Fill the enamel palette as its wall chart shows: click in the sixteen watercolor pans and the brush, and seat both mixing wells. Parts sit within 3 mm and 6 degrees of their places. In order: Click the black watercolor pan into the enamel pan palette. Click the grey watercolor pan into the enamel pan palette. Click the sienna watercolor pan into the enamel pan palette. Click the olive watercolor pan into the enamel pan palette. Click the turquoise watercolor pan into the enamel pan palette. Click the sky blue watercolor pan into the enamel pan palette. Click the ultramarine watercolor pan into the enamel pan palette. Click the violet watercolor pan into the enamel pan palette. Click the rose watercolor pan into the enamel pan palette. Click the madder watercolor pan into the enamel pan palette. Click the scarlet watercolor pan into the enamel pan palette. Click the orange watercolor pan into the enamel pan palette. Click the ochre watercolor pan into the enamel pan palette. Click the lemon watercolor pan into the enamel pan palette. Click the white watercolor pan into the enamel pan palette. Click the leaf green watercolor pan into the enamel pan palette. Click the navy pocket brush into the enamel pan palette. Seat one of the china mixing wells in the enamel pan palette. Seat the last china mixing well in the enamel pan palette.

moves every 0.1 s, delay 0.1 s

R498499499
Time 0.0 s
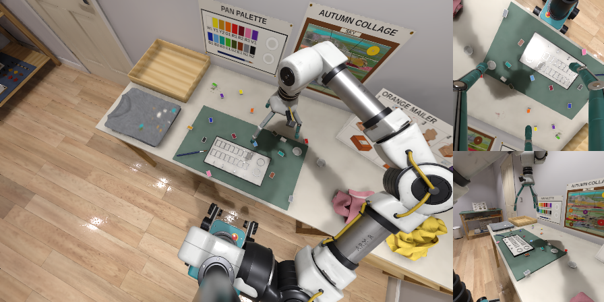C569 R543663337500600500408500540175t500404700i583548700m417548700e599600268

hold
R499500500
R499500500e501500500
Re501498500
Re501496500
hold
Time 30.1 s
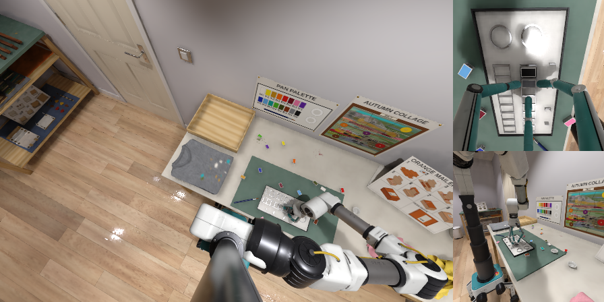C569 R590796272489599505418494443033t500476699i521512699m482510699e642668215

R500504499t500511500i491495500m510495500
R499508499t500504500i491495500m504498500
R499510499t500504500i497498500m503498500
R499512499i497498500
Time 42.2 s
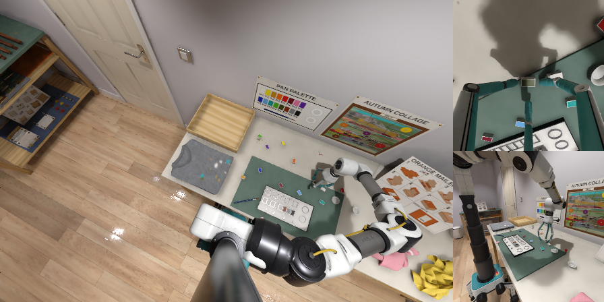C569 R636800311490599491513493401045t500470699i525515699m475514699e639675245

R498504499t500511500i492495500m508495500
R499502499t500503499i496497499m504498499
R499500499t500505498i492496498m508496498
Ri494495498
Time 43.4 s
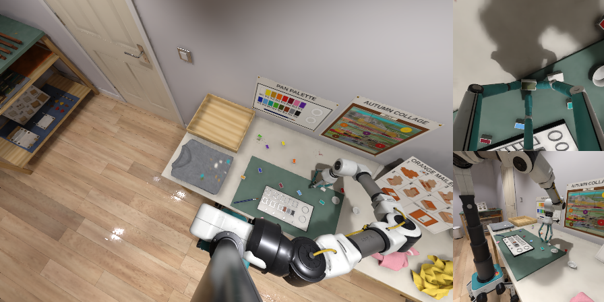C569 R635799311490599491513493401027t500478698i518512699m487507697e640674244

R452477471500525500500
R438483464500532501500i496492498
R431490459500536501500
R428494457500537501500
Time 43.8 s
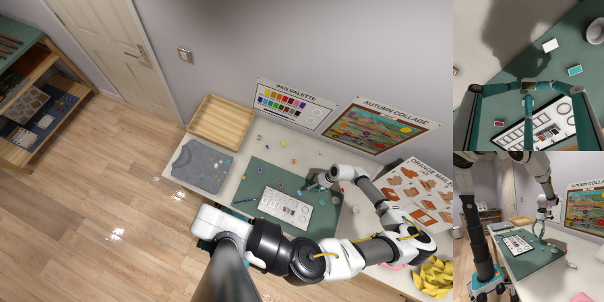C569 R619792301488599495483494402027t500478699i519512699m487507697e643668232

R427498457500538501500
R427500457499538501500
R428503458499538501500
R435506462500535501500e498509493
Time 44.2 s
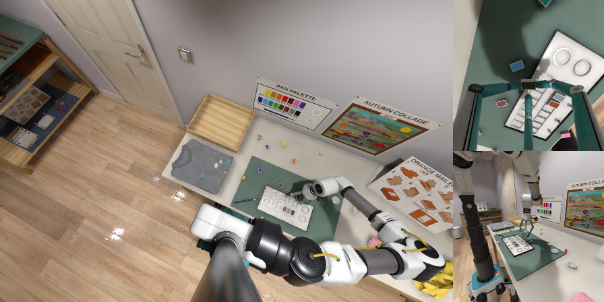C569 R598791289487599501448494415027t500478699i519511699m487507697e643668226

R445511468500529501500
R461514477500521501500
R476515486499513501500
R488512493499506500500
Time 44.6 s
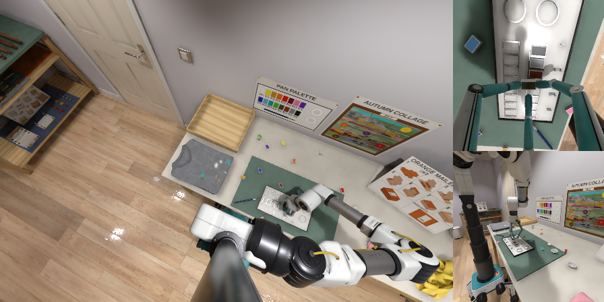C569 R580794279487599505422493438027t500478699i519511699m487507697e642672225

hold
hold
hold
hold
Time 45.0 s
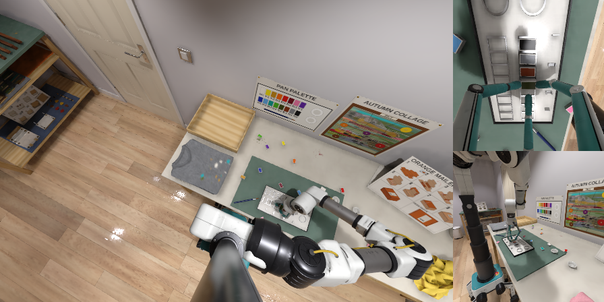C569 R577798277488599505419493442027t500478699i519511699m487507697e642674227

R499501500
R500502501501501500500
R500504501
R499504500t500503500i497495499
R499503499t500501500i499498500
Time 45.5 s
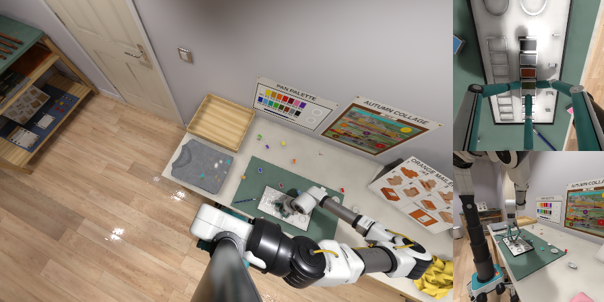C569 R578799277487599506418493443027t500478699i519511699m487507697e642675227

R498502499t500499500i501500500
Ri501501500m499501500
R499498500t500498500i502501500m498501500
R499493500t500498500i502501500m497502500
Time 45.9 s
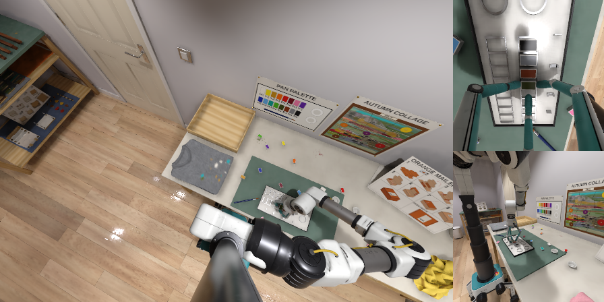C569 R578800277487599506418493443029t500476699i520512699m487507697e642675227

R499488499t500499500i501500500m499501500
R501488498t500501500m495503501
R504492497i498498500m498501502
R504497497t500507500i493496500m504498502
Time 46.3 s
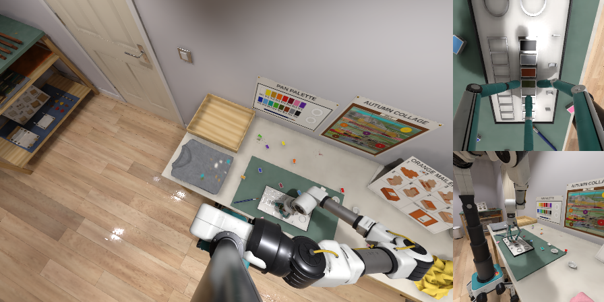C569 R578797277487599506418493443033t500475699i522513699m484509698e642674225

R502501498t500511500i490494500m508495501
R500505499t500511500i490494500m509495500
R499508499t500509500i496497500m504497500
R499510499t500504500i496497500m503498500
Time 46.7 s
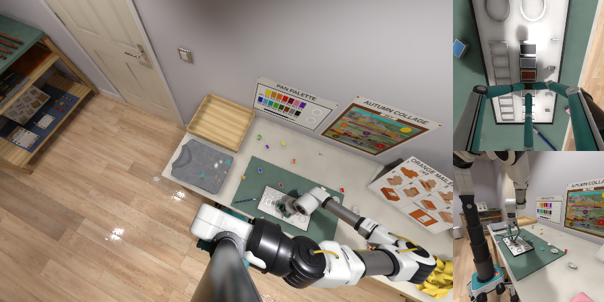C569 R579797277487599506418493443012t500487699i511507699m491506699e642673224

R499512499t500499500i500499500m500499500
R499511499t500502499i495496499m506497498
Rt500503499i493495498m507496497
R499510499
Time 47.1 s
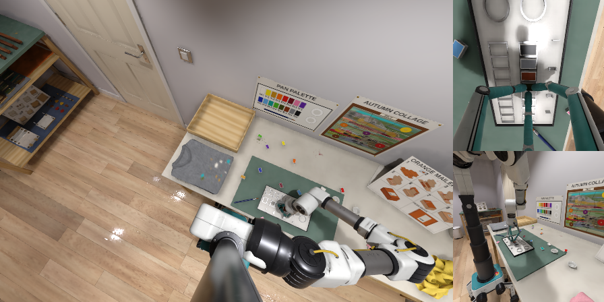C569 R580798277488599506418494443008t500490698i511508698m493504699e642674225

hold
hold
hold
R498501498e500498501
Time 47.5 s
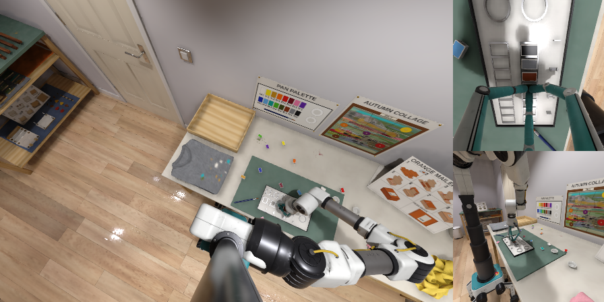C569 R580798277488599507418494443003t500492696i505505696m495505698e643674225

R498494498i499498500
R500489499499498500500t500499501i502499501m501498499
R504485499500495500500t500495502i505503502m495503501
R517483501500487500500t500488502i511507502m487508502
